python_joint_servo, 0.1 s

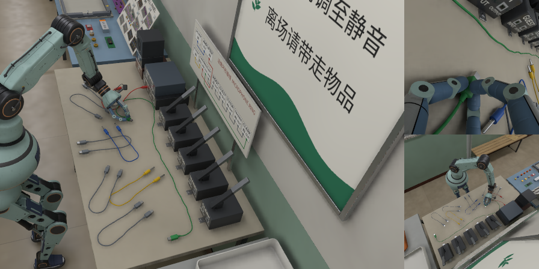R joints -35 50 106 96 -63 42, 479 116 16, 52 -66 -54, -53 -75 41, 7, tips 0 -14 145, 5 3 141, -11 10 146. Torso joints 258. Base. Camera 128 -1348 1358, 34 64 -69, 93 -36 13
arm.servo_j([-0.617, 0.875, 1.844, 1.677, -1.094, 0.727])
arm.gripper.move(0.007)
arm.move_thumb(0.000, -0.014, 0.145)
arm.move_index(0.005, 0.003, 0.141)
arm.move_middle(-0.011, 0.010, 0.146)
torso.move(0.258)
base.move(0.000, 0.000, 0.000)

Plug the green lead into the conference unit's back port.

arm.servo_j([-0.620, 0.829, 1.867, 1.689, -1.089, 0.694])
arm.gripper.move(0.000)
arm.move_thumb(0.000, -0.003, 0.139)
arm.move_index(-0.002, -0.001, 0.136)
arm.move_middle(0.004, -0.004, 0.135)
